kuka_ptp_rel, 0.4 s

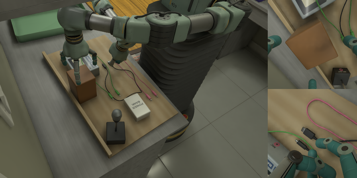R joints 84 9 -104 104 -143 125 139, 410 -64 841, 3 -39 -92, -7 92 -39, 23, tips 0 28 102, 13 8 147, -13 8 147. L joints 96 3 -99 52 -113 105 -161, 617 18 958, 0 0 -100, -100 -7 0, 122, tips 0 69 146, 60 -35 147, -60 -34 147. Torso joints 350. Base. Camera 786 586 1578, -39 -48 -79, -84 53 10

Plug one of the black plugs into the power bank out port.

R: GRIP(23.1)
L: PTP_REL {A1 0.09, A2 -0.07, A3 -0.06, A4 -0.12, A5 0.08, A6 0.05, A7 -0.09}
L: GRIP(121.9)
